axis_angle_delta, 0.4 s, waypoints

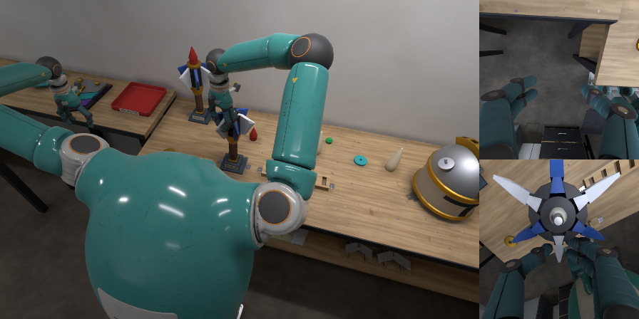R 405 26 265, -3 0 -100, -44 -90 2, 19, tips 0 -18 146, 12 17 147, -12 17 147. L 333 574 198, 1 0 -100, 0 -100 0, 68, tips 0 43 146, 12 -42 147, -12 -42 147. Base. Camera -277 -239 948, 62 18 -77, 28 -96 0

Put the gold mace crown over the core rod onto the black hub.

right position: 0.0 0.1 1.9; gripper: 1.9; thumb: 0.0 0.0 0.0; index: 0.0 0.0 0.0; middle: 0.0 0.0 0.0
left position: 0.0 0.0 0.0; gripper: 6.8; thumb: 0.0 0.0 0.0; index: 0.0 0.0 0.0; middle: 0.0 0.0 0.0
base: 0.0 0.0 0.0
